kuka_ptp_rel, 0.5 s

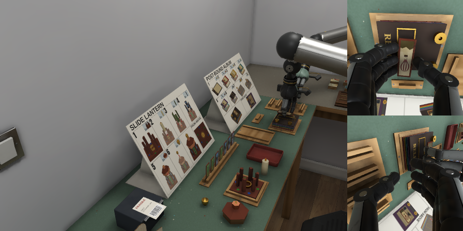R joints 81 77 -95 121 -46 22 51, 429 -192 100, 3 70 -71, 3 71 70, 18, tips 0 -18 145, 23 17 146, 0 17 146, -23 17 146. L joints 102 3 -108 100 -69 9 92, 443 -57 71, 0 -3 -100, 8 100 -3, 23, tips 0 21 145, 23 -19 146, 0 -19 147, -23 -19 146. Torso joints 708. Base. Camera 237 1344 785, 45 -76 -47, -87 -49 -5

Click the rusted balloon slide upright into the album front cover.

R: GRIP(17.6)
L: PTP_REL {A1 -1.12, A2 -0.71, A3 -0.25, A4 -0.15, A5 -0.29, A6 -0.83, A7 2.96}
L: GRIP(7.7)
